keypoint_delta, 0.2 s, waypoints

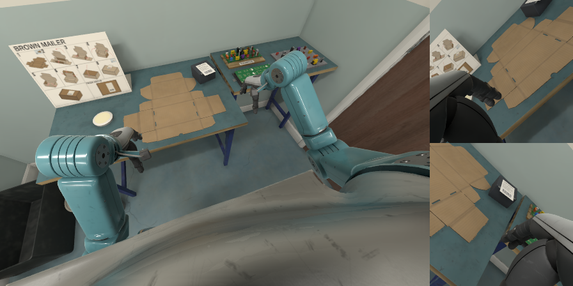R 139 419 446, 0 100 0, -33 0 94, 96, tips 15 -12 123, 21 106 124, 4 106 125. L -239 405 202, 0 100 0, 33 0 -94, 96, tips 15 12 123, 21 -106 124, 4 -106 125. Base. Camera 1392, 0 86 50, 100 0 0

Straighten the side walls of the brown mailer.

R489497509497500498507500502 L493498514504499499496501496 B500500500
